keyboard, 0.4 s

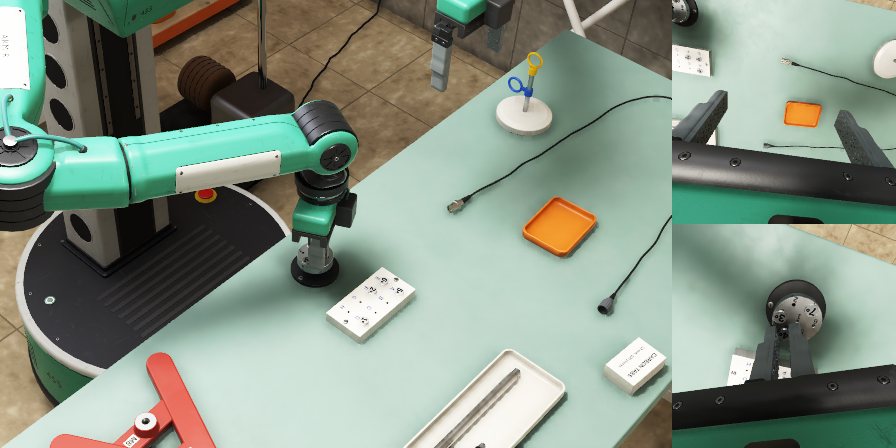R 18 1103 1047, 0 100 -1, 25 1 97, 11. L 206 879 1194, 0 100 0, 67 0 74, 110. Camera 1150, 3 71 71, 100 -4 0

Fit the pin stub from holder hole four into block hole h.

R> d6 r15 s11 e6 x11
